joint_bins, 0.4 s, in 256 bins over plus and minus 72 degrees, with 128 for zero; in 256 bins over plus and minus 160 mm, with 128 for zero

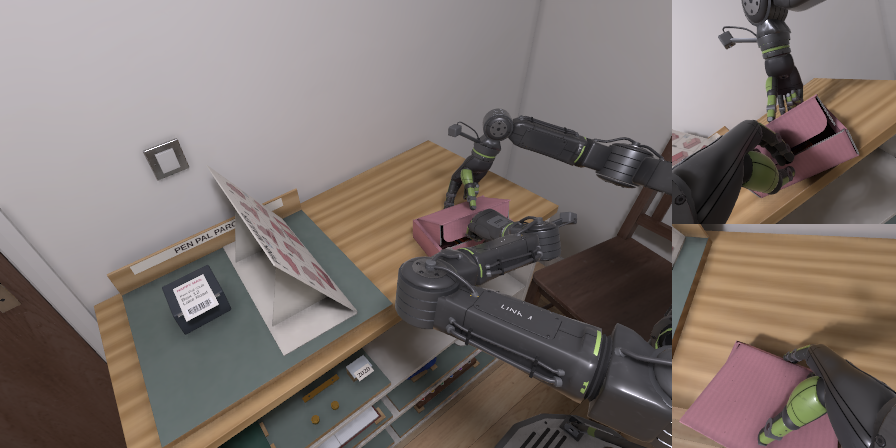R joints 70 25 -54 68 74 -90 68, 576 -96 94, -41 58 -70, 75 -22 -62, 96, tips 16 -12 123, 24 107 124, 7 111 124, -10 40 66, -21 39 59. L joints 89 18 -105 117 23 -77 103, 471 -56 76, 32 -17 -93, -91 21 -35, 6, tips 15 -37 124, 24 -57 125, 6 -58 126, -10 -40 66, -21 -39 60. Torso joints 382. Base. Camera 95 608 785, 63 -41 -66, -62 -77 -12

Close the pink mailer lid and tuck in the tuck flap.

123 136 126 149 113 139 138 255 128 127 128 127 127 129 128 125 128 128 128 128 128 128 128 128 130 127 126 128 135 125 19 128 128 128 128 128 128 129 129 127 128 128 128 128 128 128 134 128 128 128
